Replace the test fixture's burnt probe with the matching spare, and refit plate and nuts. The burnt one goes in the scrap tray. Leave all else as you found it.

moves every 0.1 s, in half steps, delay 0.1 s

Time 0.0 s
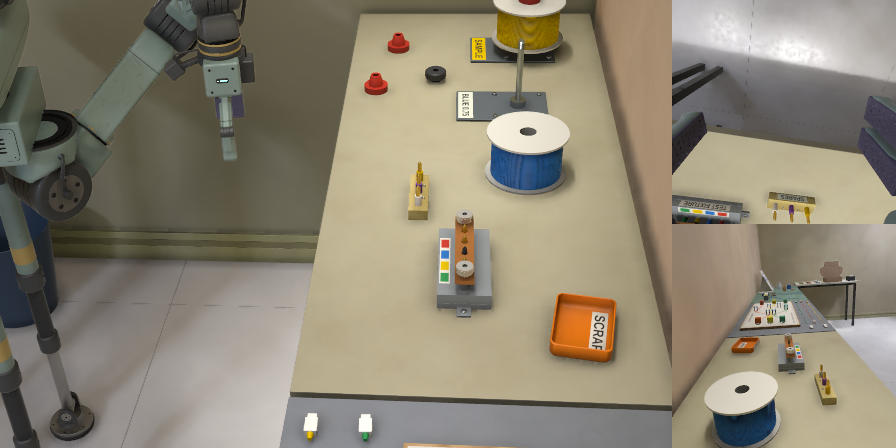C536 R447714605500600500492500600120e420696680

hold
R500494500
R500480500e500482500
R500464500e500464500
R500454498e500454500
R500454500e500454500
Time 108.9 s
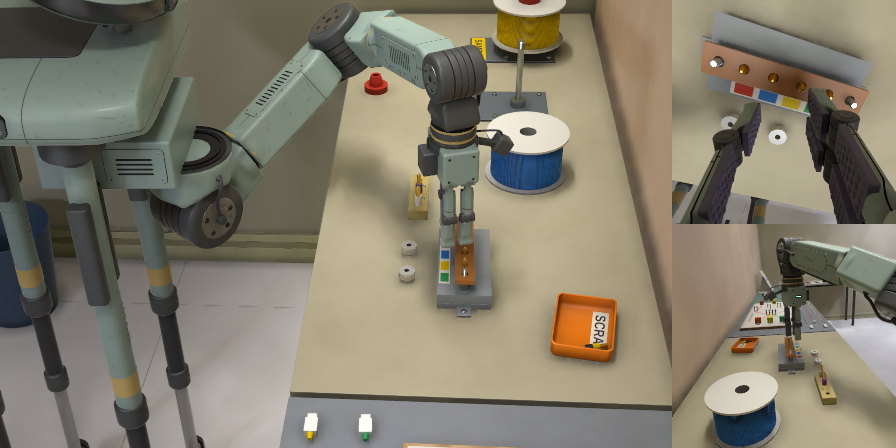C536 R528731565500600500526500403039e493693645

R444500495500466500500e494504511
R444502495501466502500e492504512
R451508496501466502500e485494511
R464520497500464500500e487498512
R480528499498466501500e502514510
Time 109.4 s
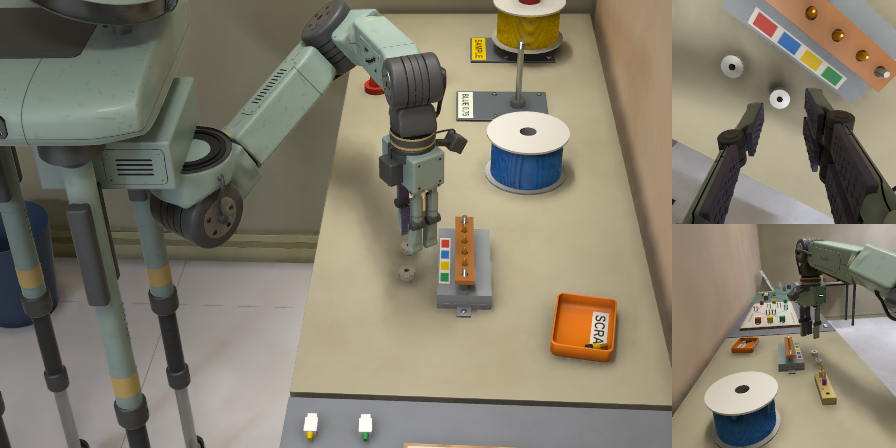C536 R514733564501600501555500417034e489693648

R493532499499466503500e508520508
R497528499501466502500e508516503
R500524500500466500500e512520502
R500516500500472500500e512520504
hold
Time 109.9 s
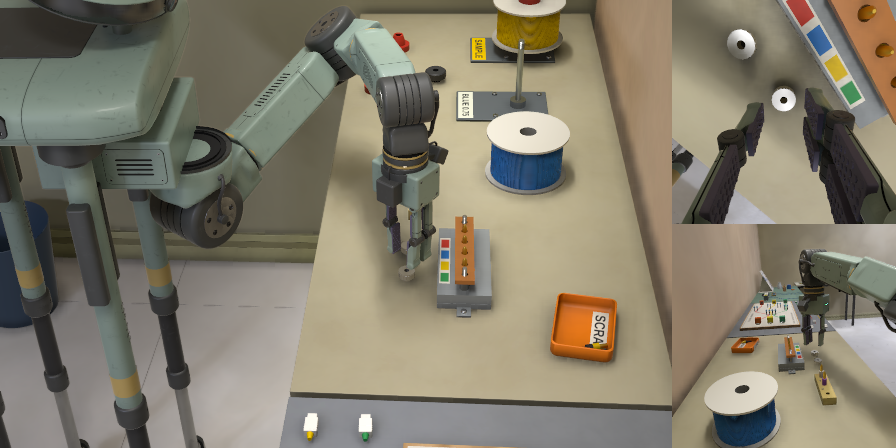C536 R513739564500600500577500436034e492698650

hold
hold
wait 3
R501518502
R501534502
R500534500
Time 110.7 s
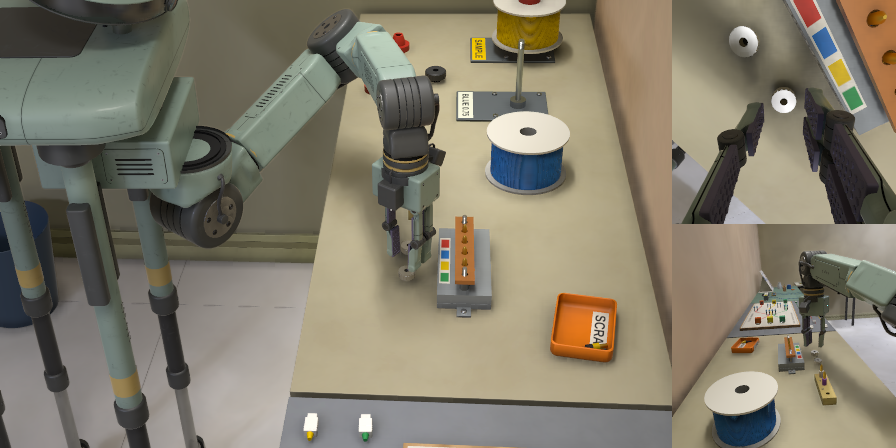C536 R513742564500600500578500437034e492699650

R500524500
R500514500
hold
hold
R500500500500500500482
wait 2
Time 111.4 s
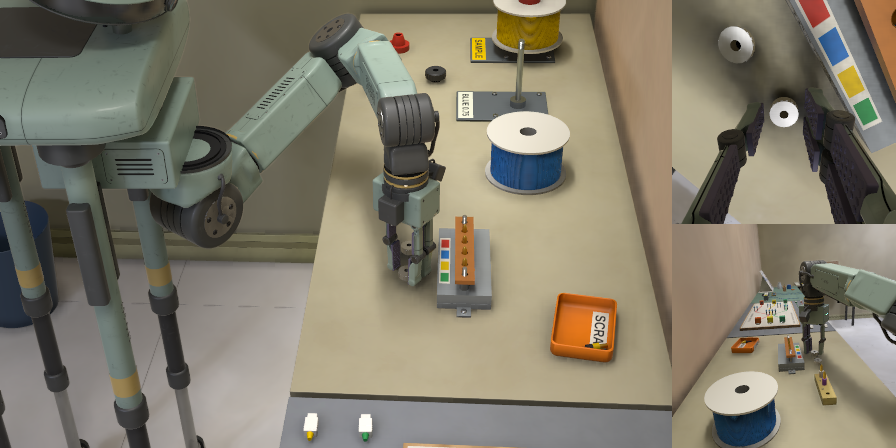C536 R513747564500600500578500437034e493701651

hold
hold
hold
hold
hold
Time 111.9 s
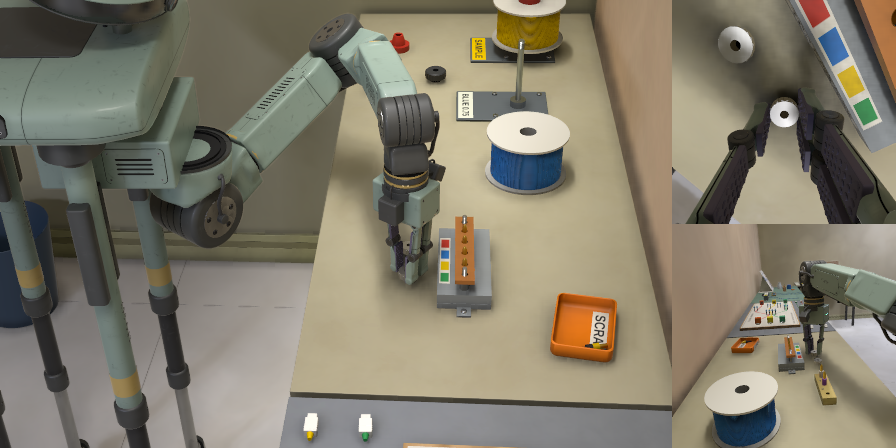C536 R513747564500600500578500437022e493701651

hold
R500500500500500500490
hold
hold
hold
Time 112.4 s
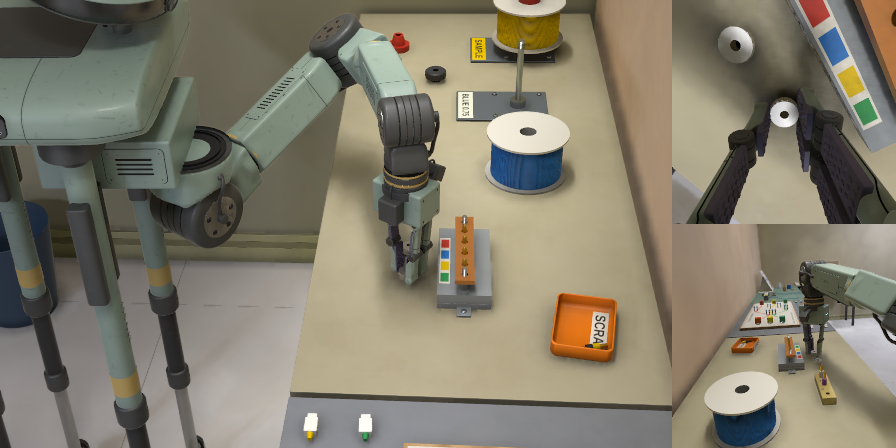C536 R513747564500600500578500437022e493701651

hold
R500478500500496500500
R500452500500490500500
R500428500500484500500e487466490
R507418495500478500500e490460480
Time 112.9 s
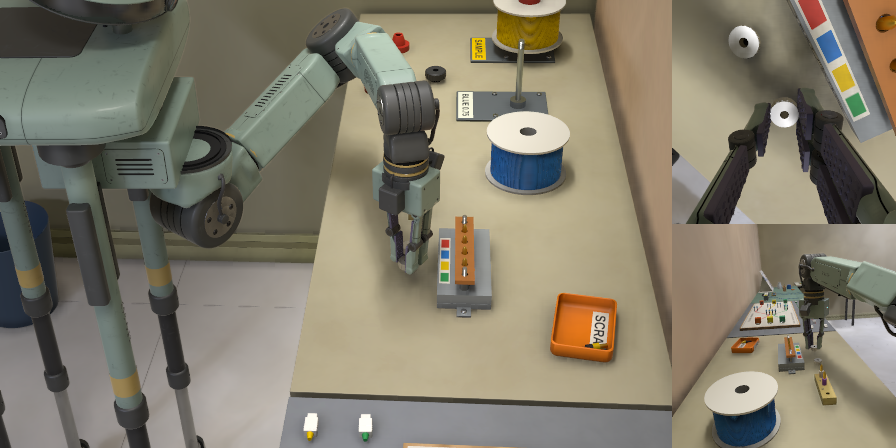C536 R513738565500600500582500443022e491696650

R529432477500476500500
R556454457500476500500e531478444
R569480448500476500500e551502436
R571494447499474498500e546504438
R559502459499474498500
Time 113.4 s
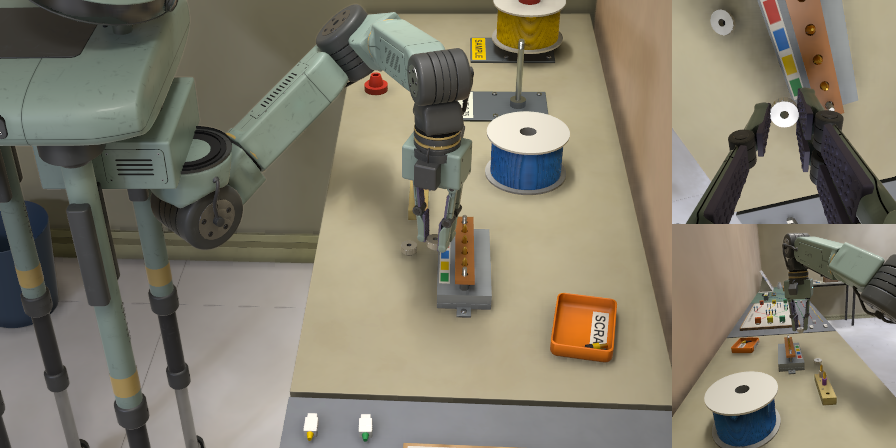C536 R527727554499600500593501463022e498692636

R545506468499476498500
R527514480499476498500
R511518491499476498500
hold
hold
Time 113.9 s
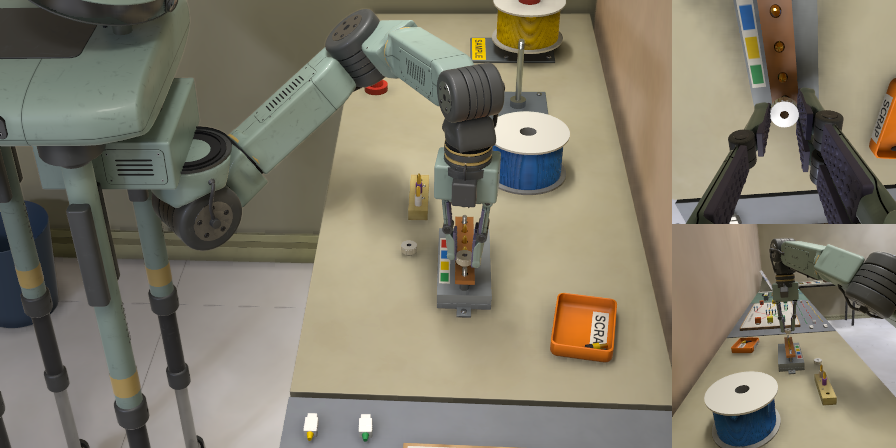C536 R533729550500600500598500482022e500690631

R500500500500500500500
hold
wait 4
R500504500500484500500
R500506500500468500500
R500508500500466500500e503504501
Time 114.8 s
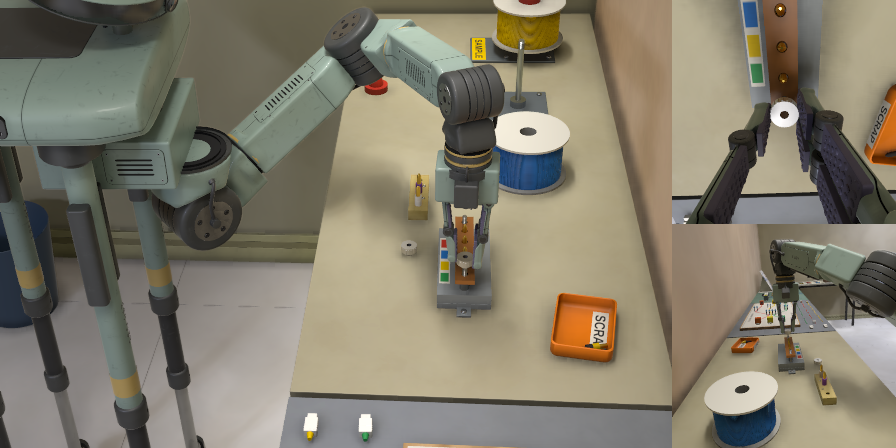C536 R533730550500600500600500493022e499689631

R500508500500470500500e514520503
R500508500500482500500e513518501
R500506500
R500506500
R500508500
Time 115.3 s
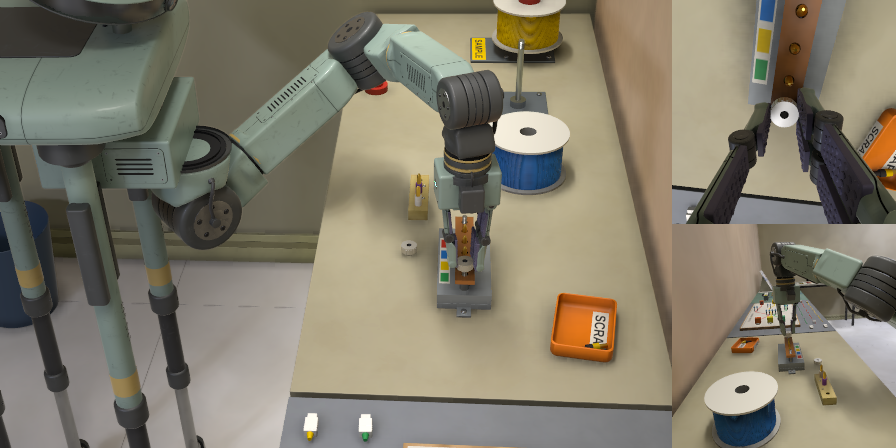C536 R533732550500600500600500507022e501692632

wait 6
R498498501
hold
hold
R498500501
R498502501500508500500
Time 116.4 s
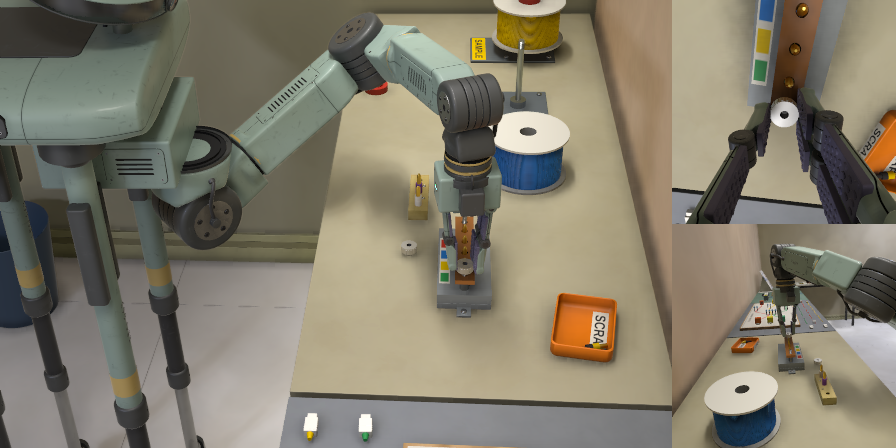C536 R533733550500600500600500507022e501692632

R498502501500546500500
R500502500500588500500
R500502500500608500500e529548497
R500502500500614500500
R500502500500614500500
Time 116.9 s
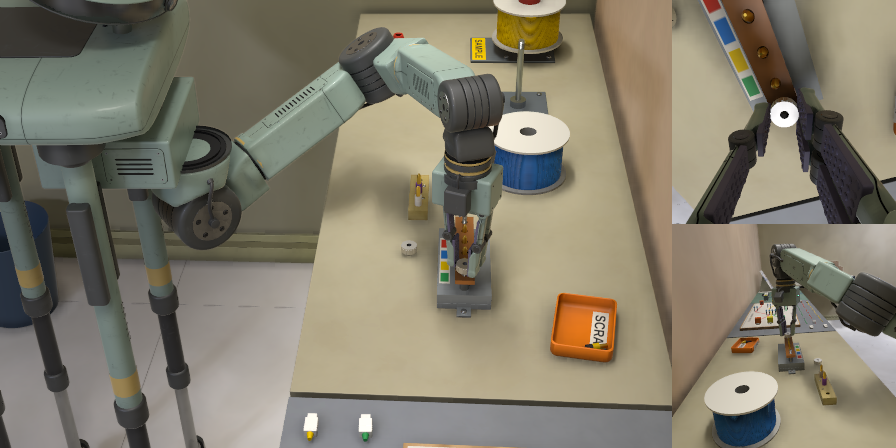C536 R533733550500600500578500438022e507701631

R500502500500612500500e510520498
R500502500500614500500e504508498
R498502501500614500500e498498501
R498502501500612500500e496494502
R498502501500614500500e500500500
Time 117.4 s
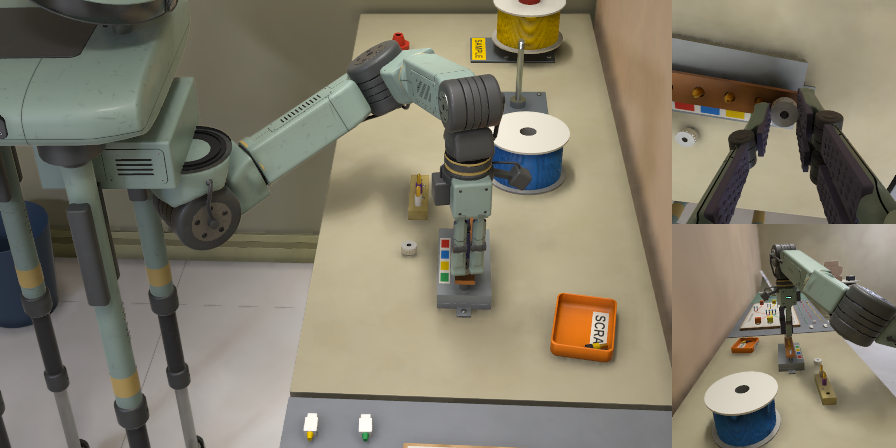C536 R534733550500600500487500401022e508703631

R498502501500614500500e502502499
R498502501500614500500e502504499
R498502501500614500500e498496501
R498502501500612500500e502504499
R498502501500612500500e500498500
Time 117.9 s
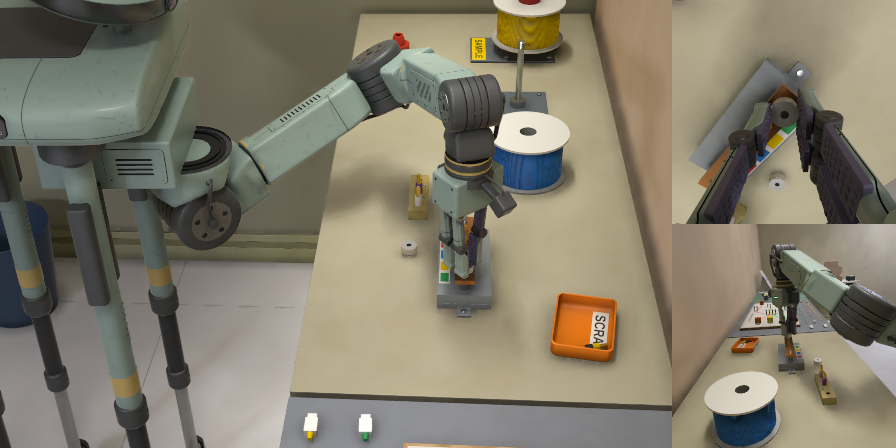C536 R534733550500600500408500460022e508703631

R498502501502614499500e500500500
R498502501502614499500e498496501
R498502501500614500500e502504499
R498502501500612500500e500500500
R498502501500612500500e496494502
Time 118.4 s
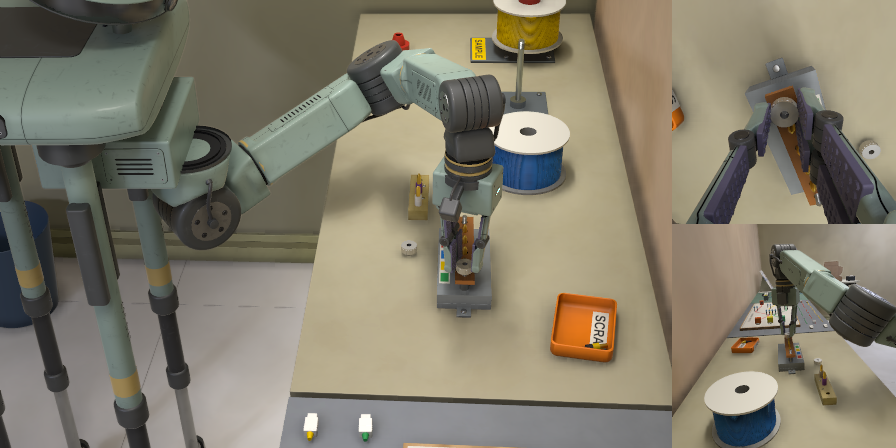C536 R533733549500600500419500559022e508703630

R499502503500614500500e500500500
R499502503500616500500e500502500
R499502503500614500500e502504499
R499500503500612500500e496494502
R501500502500614500500e502504499
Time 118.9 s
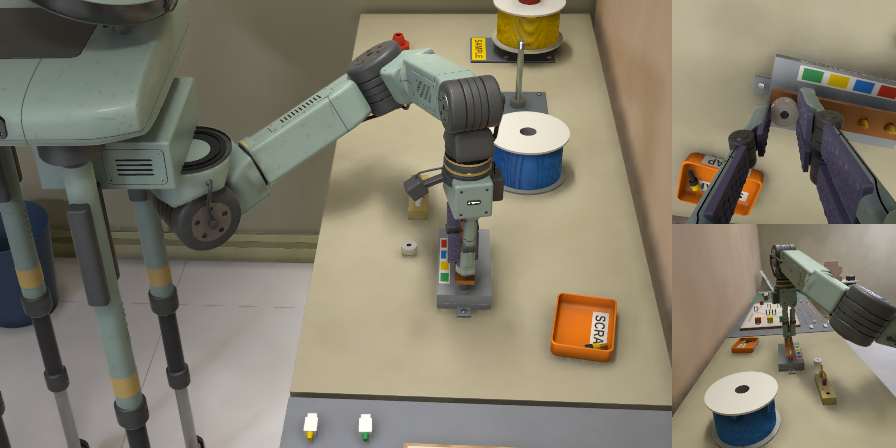C536 R533733550500600500509500600022e508703631

R501500502500612500500e500500500
R500500500500614500500e506508498
R500500500500606500510
R500500500500568500507
R500500500500526500500
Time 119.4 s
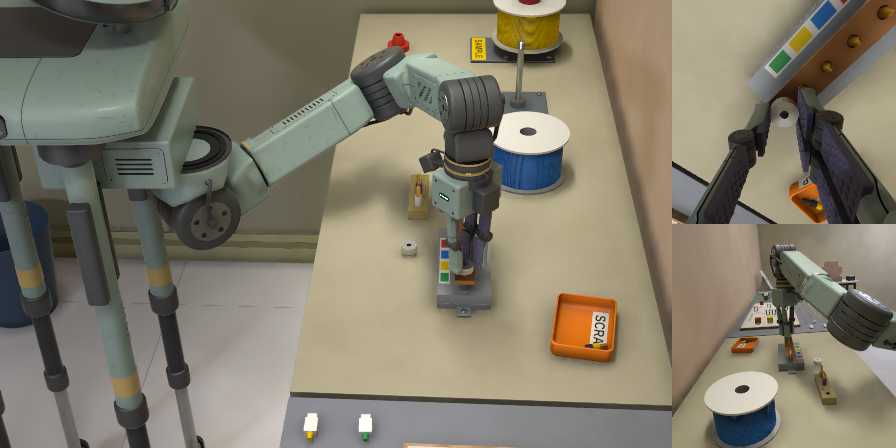C536 R533733550500600500584500554027e510707630

hold
R500500500500492500500
R500500500500454500500
R500500500500412500500
R501500502500390500500e474454511
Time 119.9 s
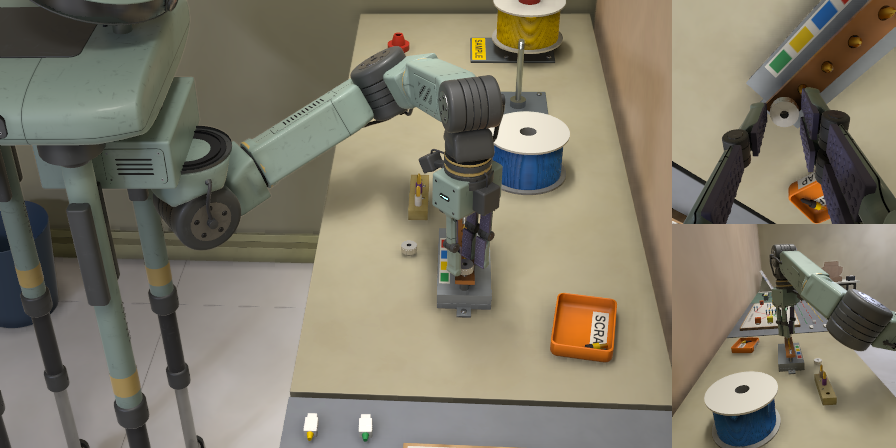C536 R533733550500600500564500577029e508704630

R500500500500386500500
R500500500500384500500
R500500500500386500500e482472503
R500500500499386498500e488484503
R500500500500386500500e498500501
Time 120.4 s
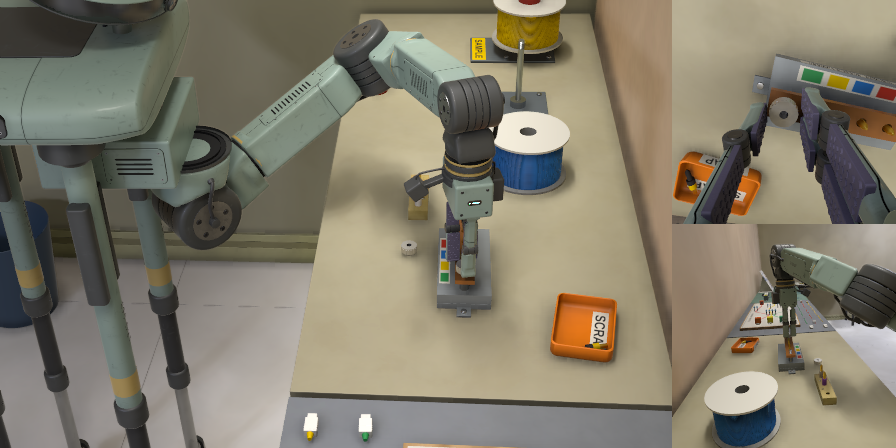C536 R533733550500600500466500594029e503694632

R500500500500388500500e500500500
R500500500500386500500e501500502
R500498500500386500500e501502502
R500500500500386500500e503506501
R500500500500388500500e503506501
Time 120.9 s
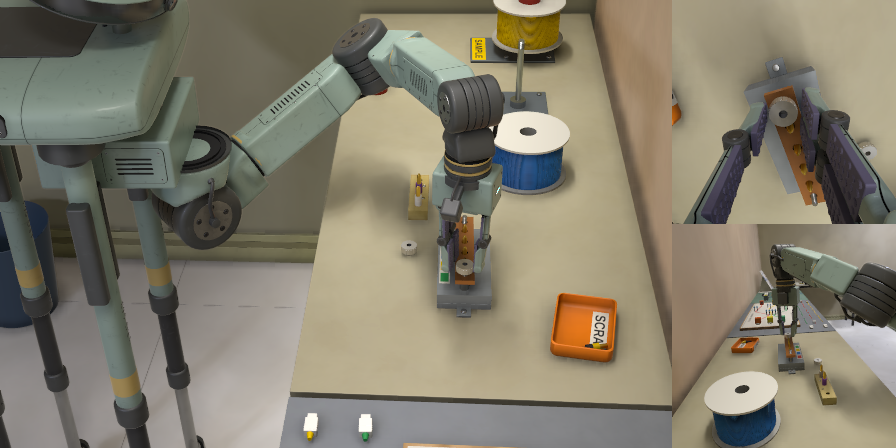C536 R533733550500600500402500519029e503695631

R500500500499386498500e503506501
R500500500500386500500e498498501
R500500500500386500500e496494502
R500498500500386500500e498496501
R500500500500386500500e503504501
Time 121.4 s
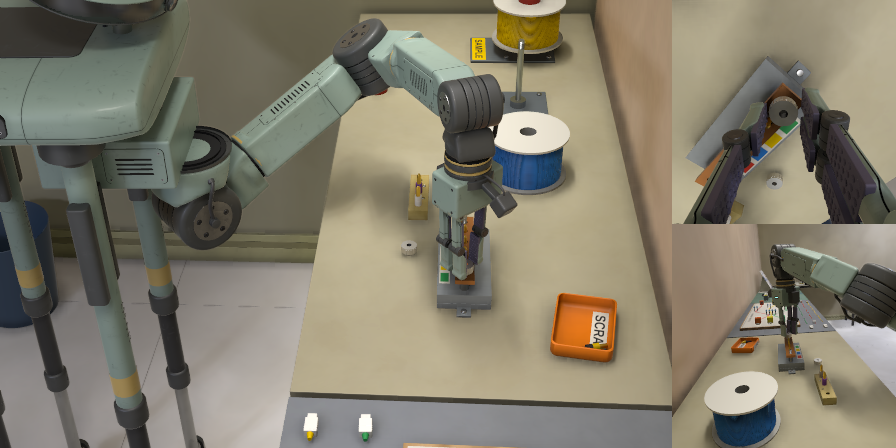C536 R533733550500600500433500425029e503694632

R500500500500388500500e504506498
R500500500500388500500e498498501
R500500500500384500500e500502500
R500500500500386500500e500500500
R500500500500388500500e500500500
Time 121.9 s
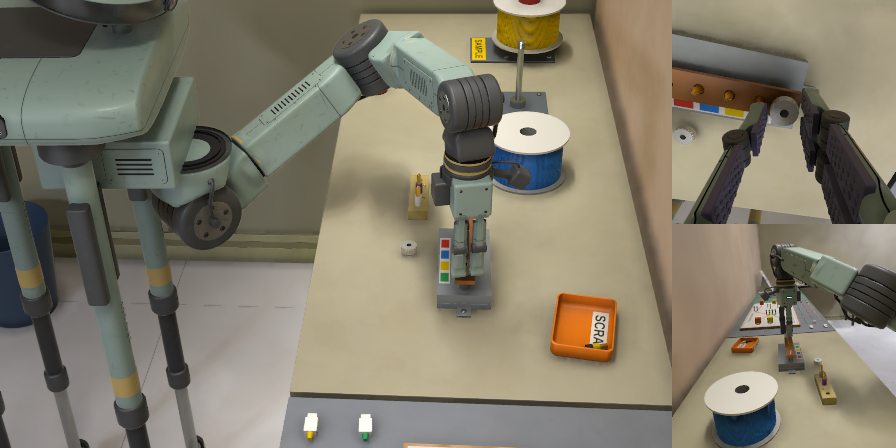C536 R533733550500600500530500405029e503695632

R500500500500386500500e500500500
R500500500500386500500e498496501
R500500500500388500500e491486499
R498500501500386500500e492488501
R500500500500396500500
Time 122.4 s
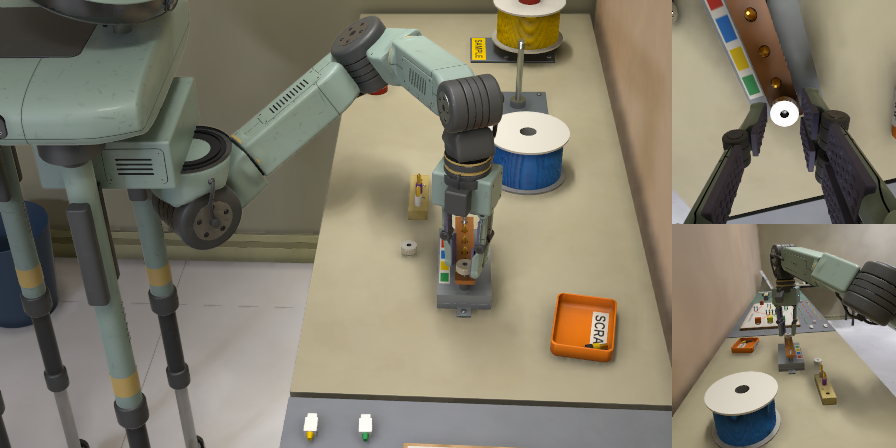C536 R533733550500600500597500477029e502693632

R500500500500434500500e491484499
R500498500500474500500
hold
hold
R500502500500498500500
